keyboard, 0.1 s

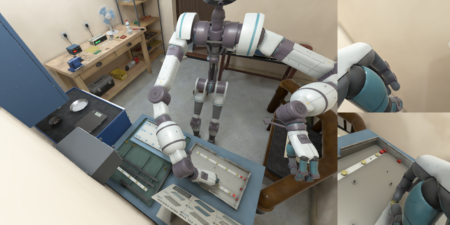R 133 958 297, 10 99 10, 93 -6 -35, 0, tips 24 46 133, 27 74 135, 9 55 84. L 448 661 219, -1 84 -54, 3 54 84, 14, tips 22 -41 153, 30 -75 155, 6 -76 155. Base. Camera 992, -8 74 67, 99 10 0

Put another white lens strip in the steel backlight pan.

R> f6 k3 q1
